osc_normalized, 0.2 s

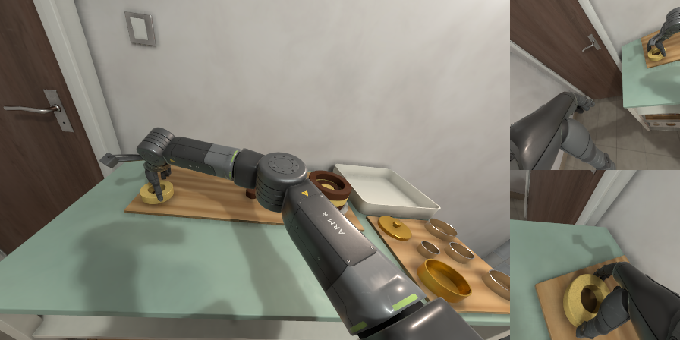R 735 -48 48, 0 0 -100, 100 7 0, 91, tips 15 -4 125, 24 102 125, 7 102 125, -10 40 63, -21 39 57. L 375 353 376, 0 0 -100, -100 0 0, 96, tips 15 12 123, 21 -106 124, 4 -106 125, -13 -107 122, -28 -104 102. Base. Head -32 21. Camera 188 -48 443, 69 -50 -52, -52 -85 12

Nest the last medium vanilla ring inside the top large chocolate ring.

[-0.037, -0.077, 0.181, -0.002, 0.002, -0.018, -0.57, 0.000, 0.000, 0.000, 0.000, 0.000, 0.000, 0.000, -0.008, 0.005, 0.000, 0.000, -0.008, -0.001, 0.000, -0.007, 0.001, 0.002, -0.001, 0.000, 0.000, 0.000, -1.00, 0.000, 0.000, 0.000, 0.000, 0.000, 0.000, 0.000, 0.000, 0.000, 0.000, 0.000, 0.000, 0.000, 0.000, 0.000, 0.000, 0.000, 0.000, 0.000, 0.000]
